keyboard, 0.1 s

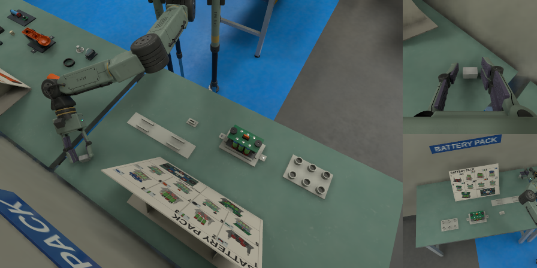R -456 722 276, 25 56 -79, -95 0 -30, 48. Base. Camera 757, -2 90 44, 100 3 0

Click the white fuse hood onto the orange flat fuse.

> f1
